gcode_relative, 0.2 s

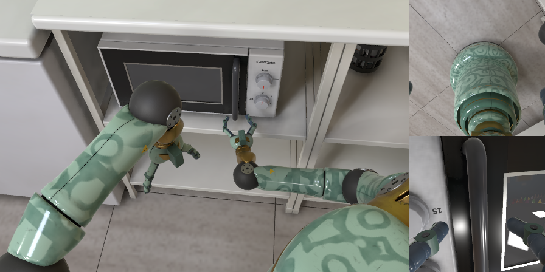R 537 -209 592, 84 -54 -5, 54 84 -2, 39, tips 0 -25 96, 0 25 97. L 378 72 855, 0 0 -100, 0 -100 0, 83, tips 0 50 96, 0 -49 97. Camera 75 202 1430, 47 -31 -83, -61 -79 -5

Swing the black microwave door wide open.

T1 G91 G1 X12.2 Y-7.8 Z-1.1 A0.5 B-0.1 C0.5 S18.9
T1 M100 (thumb) 0.0 11.5 1.0
T1 M100 (index) 0.0 -11.9 -0.1
